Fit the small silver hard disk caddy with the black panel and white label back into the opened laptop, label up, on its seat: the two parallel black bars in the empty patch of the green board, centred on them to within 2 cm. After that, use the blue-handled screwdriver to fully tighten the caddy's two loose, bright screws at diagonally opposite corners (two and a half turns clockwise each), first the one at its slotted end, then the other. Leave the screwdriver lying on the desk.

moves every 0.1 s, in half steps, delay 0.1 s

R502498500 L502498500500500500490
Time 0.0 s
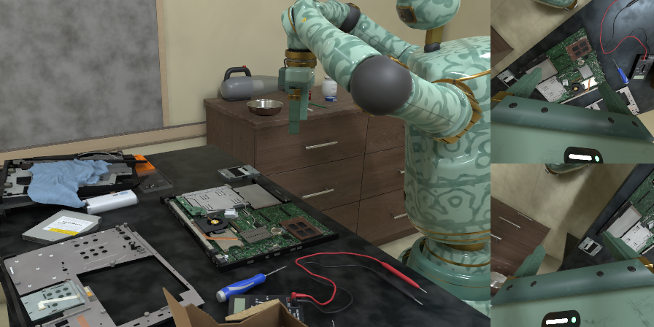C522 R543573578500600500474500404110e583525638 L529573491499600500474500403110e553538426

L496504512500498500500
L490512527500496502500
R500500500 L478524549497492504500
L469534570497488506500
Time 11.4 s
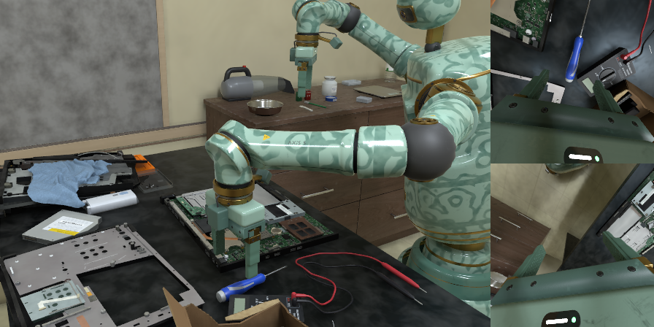C522 R543573578500600500474500404110e583525638 L496619425500600500562500422085e567559411

L504512503500500502460
L505526505500500500460
L507544505500500500460
L505552505500502500486
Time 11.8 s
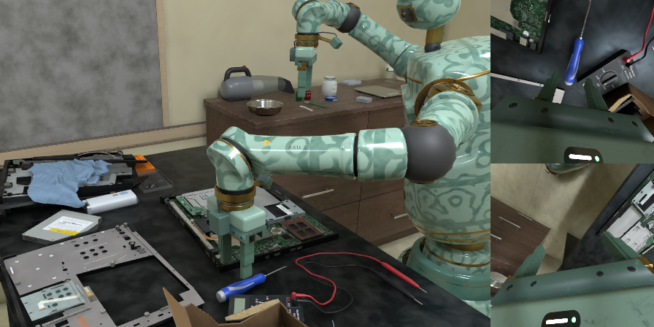C522 R543573578500600500474500404110e583525638 L497622426500600500562500422040e567559411

L506552503
L504542503
L504532501
L502522500
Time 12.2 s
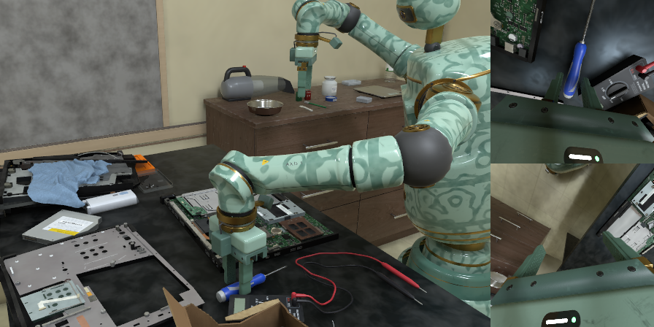C522 R543573578500600500474500404110e583525638 L497633426500600500562500421035e566561411

L502510500
hold
hold
hold
R502500500500500500460 L500500500500500500465
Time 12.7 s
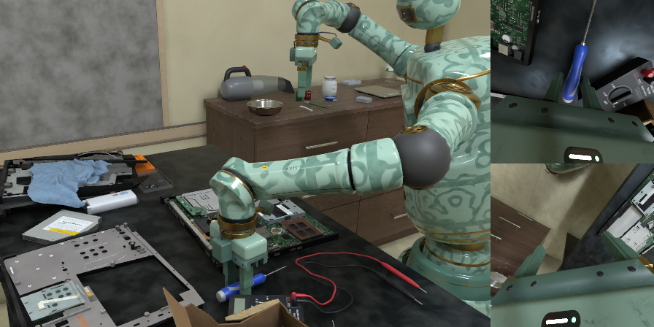C522 R543573578500600500474500404110e583525638 L497635427500600500562500421035e566562411

R502500500500500500460
R502498500500500500460
R500498500500500500476
hold
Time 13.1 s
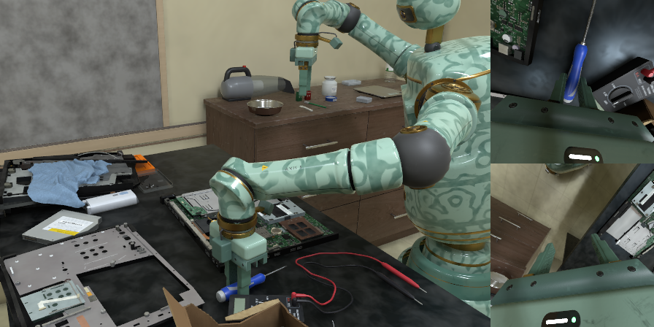C522 R544573578500600500474500404059e583525638 L497635427500600500562500421023e566562412

hold
R500502488498506500500 L502488500
R495504469494518499500 L502470500
R486508447488536496500 L500442500502500500500
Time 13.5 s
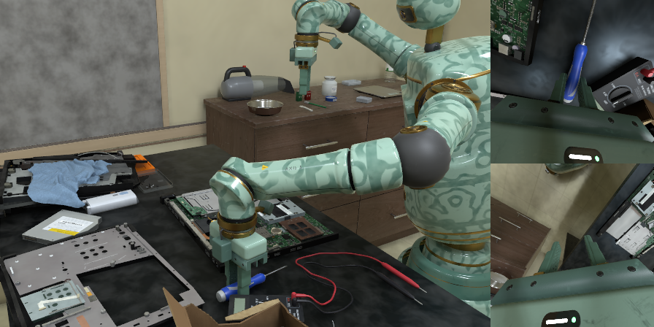C522 R543573578500600499472499404046e582525638 L497634427500600500562500421023e566562411

R481512428483554493500 L500418500504502501500
R479514416478572488500 L499404504510506502500
R478514411474586484500 L501404508516510503500
R478514411471594477500 L503412517521512505500
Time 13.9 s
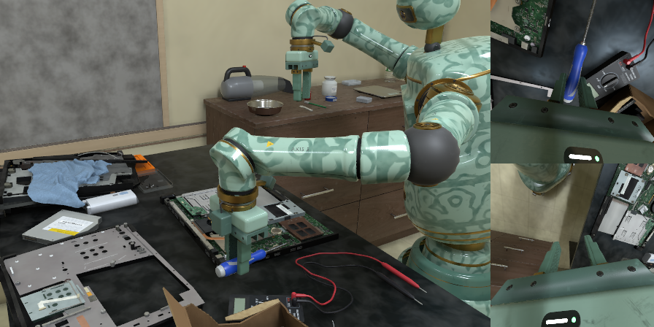C522 R539576564503599488439492421046e575530631 L497619427499600503560503420023e568560410

R479512414472596471500 L508422528523514506500
R480510420473594465500 L513440543525514506500
R480510420474592459500 L519454558527514506500
R480510422473590455500 L525470575529516509500
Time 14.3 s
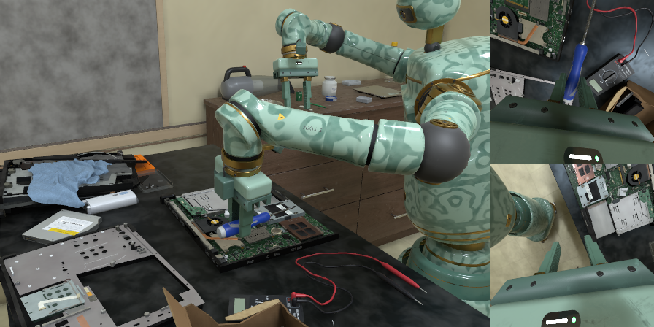C522 R535578546507594466403499478046e567541625 L499603432496598520552519417023e571559409

R480508422476588450500 L530482592535520512500
R480508422477586444500 L534490607540522515500
R479508418477582440500 L538492617546522519500
R477510413478578436500 L541492622547522522500
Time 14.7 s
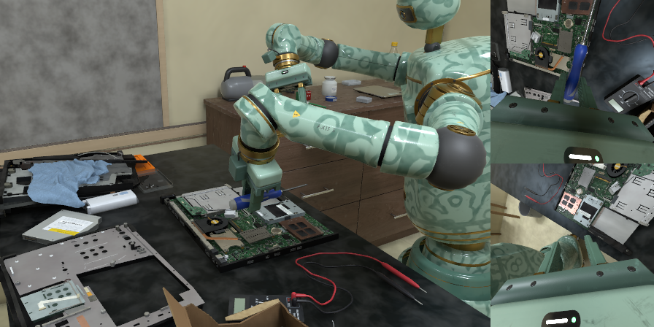C522 R530580530511583445414535536046e563552618 L504599451493590543538542418023e577561406

R478510409480572434500 L541492622543520521500e530518491
R480516408482564434500 L538492615537516520500e521516495
R484520412485550443500 L535494601530512517500e512510498
R490520425488534462500 L530494582522508512500e504502499
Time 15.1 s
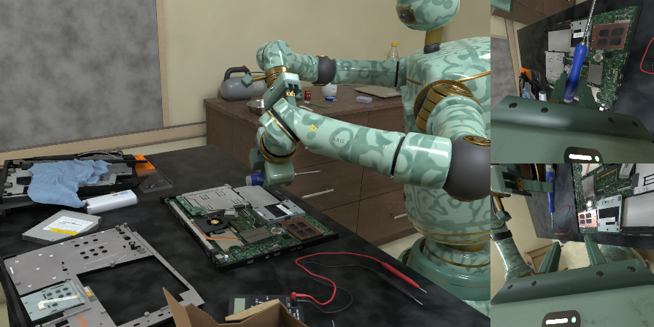C522 R526583511514568428466571561046e559564607 L512598475488572568519569430023e582564404

R498522447495518483500 L523496560515504508500e500500502
R501518470499506496500 L514498537e498500502
R502508488 Le500500502
hold
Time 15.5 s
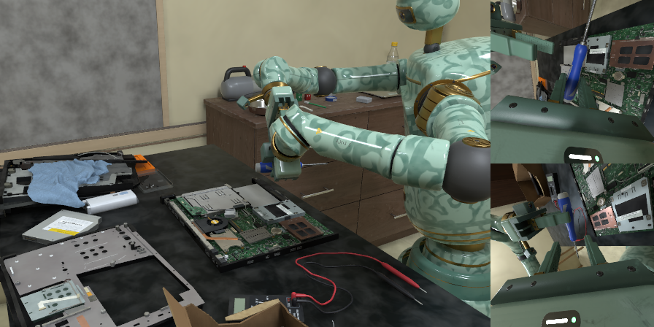C522 R525588499514562423489579561046e559569598 L517597489487563576511577438023e583564404

L502500500
L502500500500502500500
hold
hold
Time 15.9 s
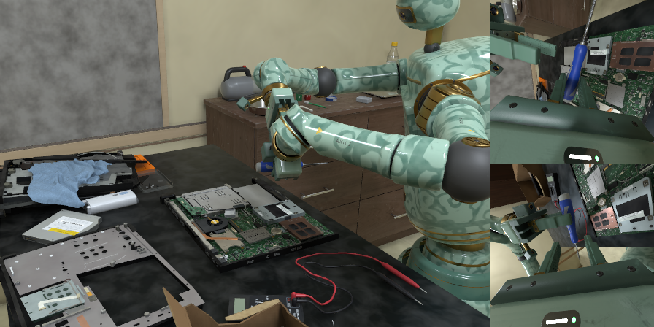C522 R525588499514562423489579561046e559569598 L517597489487563576511578438023e582564404

hold
hold
hold
R502498500
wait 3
R506510487500502500500
R511524471
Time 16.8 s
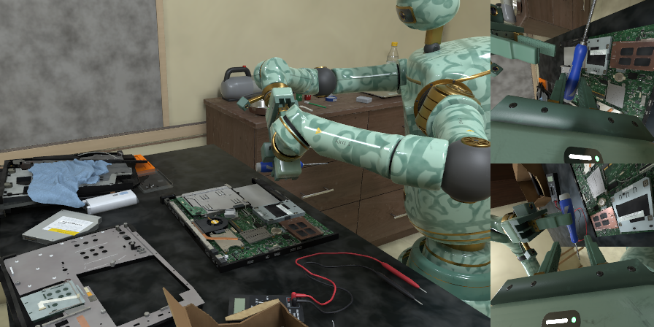C522 R525588499513562423489579561046e559569598 L517597489487563576510578438023e582564404

R515536458
R514540452500502502500 L500498500
R511534459
R509522471
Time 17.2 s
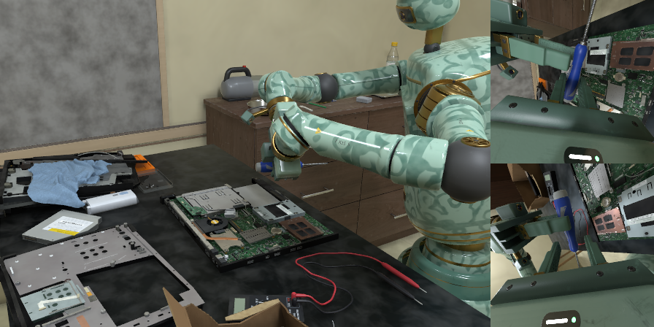C522 R527596490512562422490579561046e559573593 L517597489487563576510578438023e582564404

R504510486
R501502496
hold
hold
R502498500500500500460
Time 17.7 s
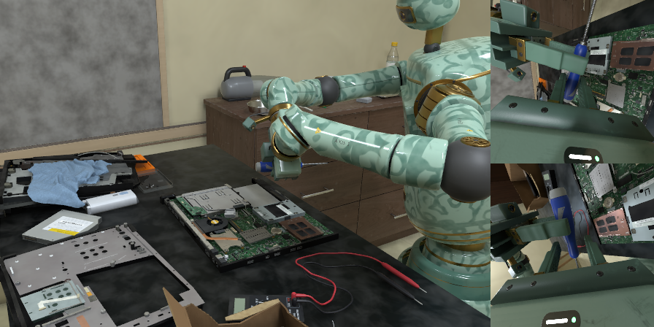C522 R528598487512562422490579561046e559575590 L517597489487563576510578438023e582564404

R502498500500500500460
R502498500500500500468
R500498500
hold
hold
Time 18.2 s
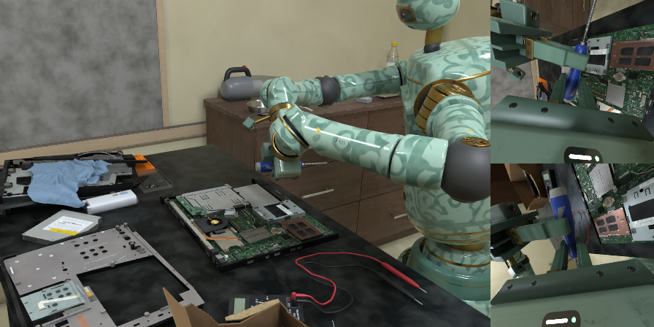C522 R528598487512562422490578561017e559575590 L517597489487563576511577438023e582564404

hold
hold
L502500500500500500523
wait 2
L502498500
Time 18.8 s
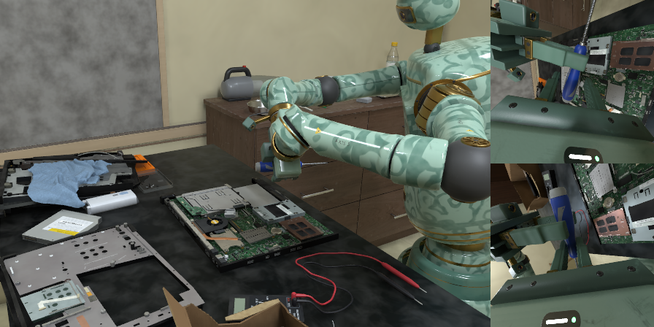C522 R527598487512562422490579561017e559575590 L517597489487563576511577438046e582564404

L503490492
L506478475
L508468461496500499500
L511462457488500498500
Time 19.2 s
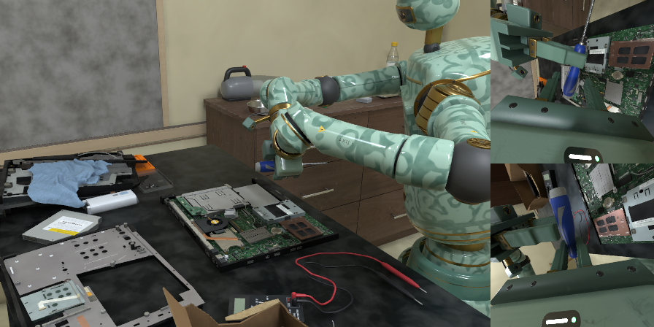C522 R527598487512562422490579561017e559575590 L517594486487563576511577438046e584564404

R500500500499494508500 L516458462480500497500
R498502502495484519500 L525456472474500496500
R497502504492472535500 L529456480474500496500
R495502503492460551500 L528460488480500497500
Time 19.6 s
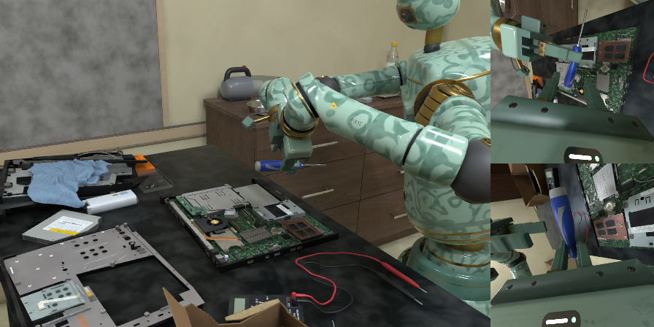C522 R527598487512561422478578558017e560575590 L521586478488574566513567427046e586564403

R493504503490450563500 L519470493488502498500
R493504503486442573500
R493504503486438577500
R493504503485438579500
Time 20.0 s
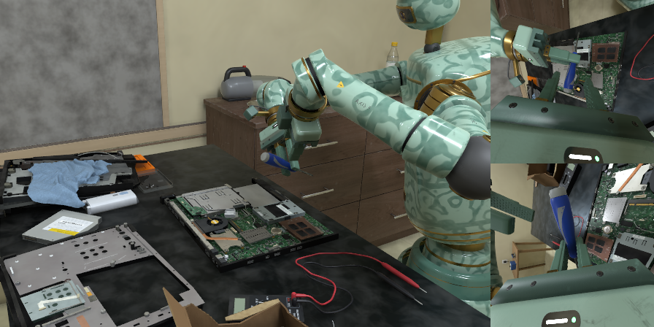C522 R526599488513561422426559534017e560575590 L524581477489579561513562422046e585563403

R495504503486442575500 L504498501
R495504503487448567500
R495504503490458553500
R496502501492470539500
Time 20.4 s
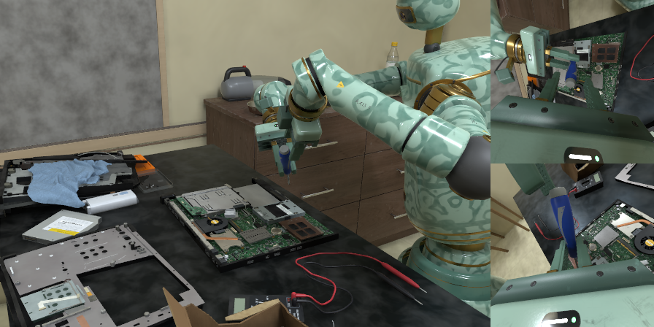C522 R524600489513560421401515495017e560576590 L525581477489579561513562422046e585563403

R498500502496482524500 L500500500
R500500502498492510500
hold
hold
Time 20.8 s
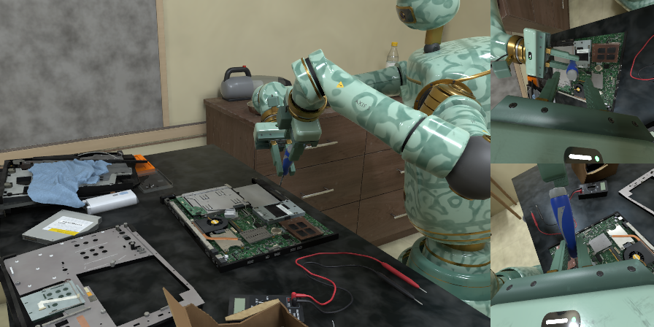C522 R524601489514560421401500483017e560576589 L524581477489579561513562422046e585563403

hold
L502508511498498500500
L501520518496498499500
L500534528494498501500
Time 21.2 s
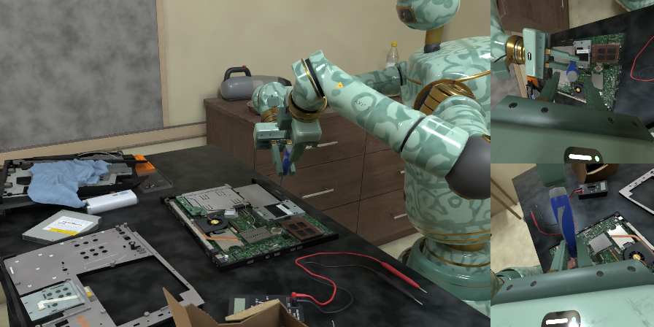C522 R524601489514560421401500483017e560576589 L524582478489579560514561422046e585563404

L499544534
L499544534
L497538530
L497528522
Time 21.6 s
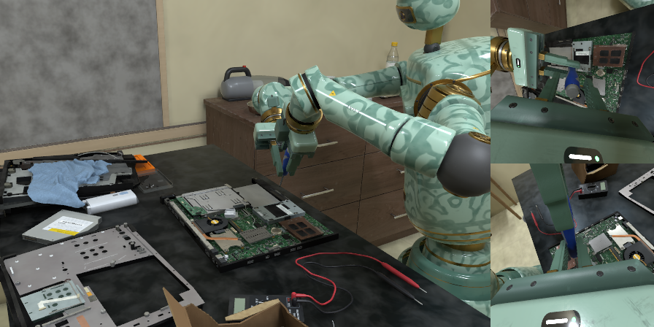C522 R524601489514560421401500483017e560576589 L524591485489581558514559421046e582562404

L498520514
hold
L502502502
hold
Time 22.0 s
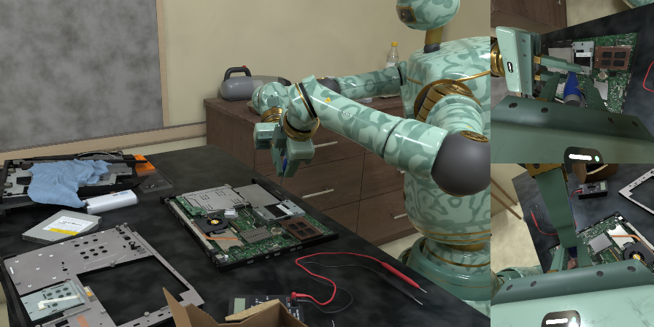C522 R524601489514560421401500483017e560576589 L523595488488580558514559421046e580562405

hold
L502498500498500500460
L502498500498500500460
L500498500500500502460
hold
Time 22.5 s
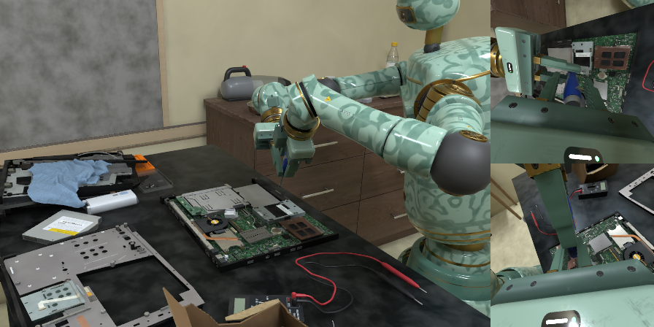C522 R524601489514560421401500483017e560576589 L523595488489581558514559420046e580562405

hold
L502500500500500500471
L502500500
hold
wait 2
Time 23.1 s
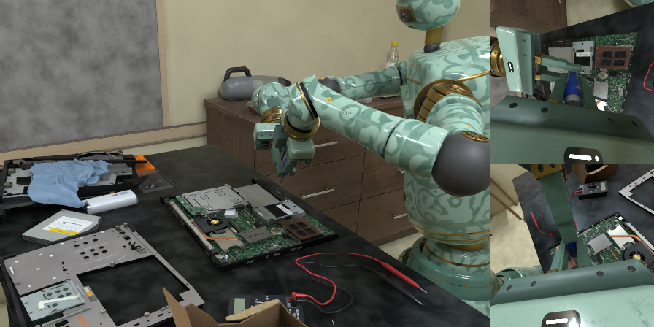C522 R524601489514560421401500483017e560576589 L523595488488580558513559421024e580562405

hold
R500498500502500500523
hold
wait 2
R501492508
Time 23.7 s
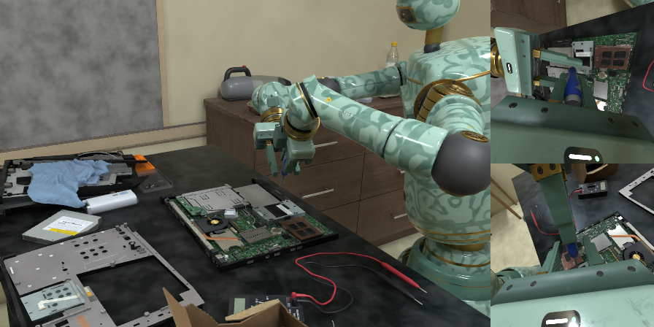C522 R524601489514561422401500483040e560576589 L523595488488581558513559420024e580562405

R498482524
R496478538
R492482547498502500500
R494494550498504500500 L497498504497508504500
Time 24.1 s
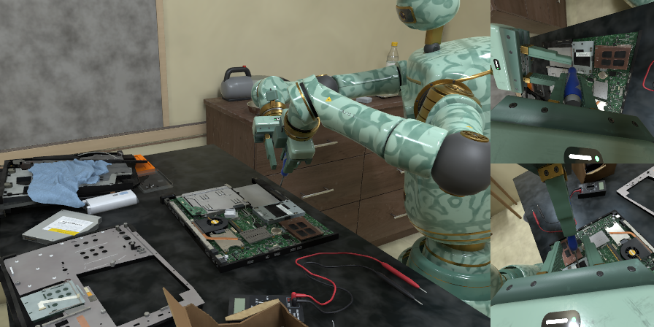C522 R523597494513561422401500483040e559574593 L523595488488581558513559420024e580562405

R494514550498506500500 L491500509490520513500
R496538550496508499500 L483502516482538521500
R496560552494512499500 L478500521475556530500
R496572552492516499500 L476500525470572538500
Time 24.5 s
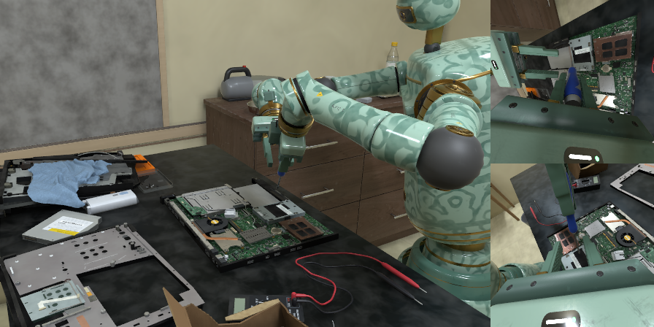C522 R522602505509559419401500489040e560578604 L521595490490584553491552415024e575560407

R496576552492518499500 L475500528467582539500e426472543
R498570540492514501500 L475500528466588537500e427470549
R499562520494510501500 L477500529466592533500e431472552
R498548498498506500500 L479502529467594527500
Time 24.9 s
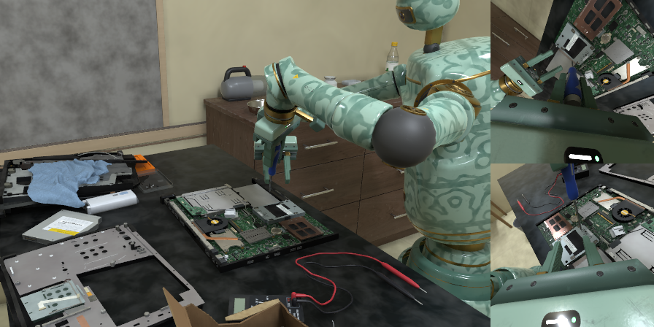C522 R521618514500554416400500500040e566591615 L515595495493593536431522430024e561555415

R499534482500504500500 L479504529470594524500
R499520480 L479508529471596520500
R502508488 L479512529471598514500
L481514529472594510500
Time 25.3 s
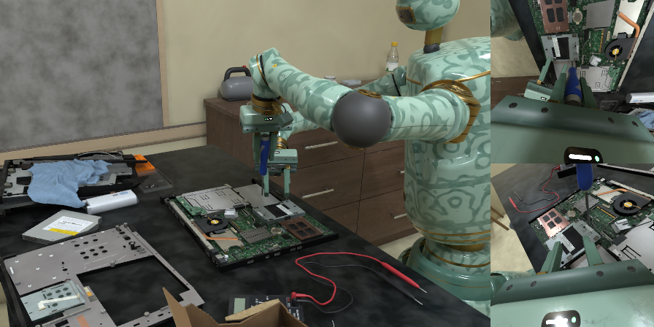C522 R520624511498553415400500502040e568596613 L510597502497599517401499490024e547552427

L484518526477586504500
L489520518484566501500
L494522511490542500500
L499518506494522501500
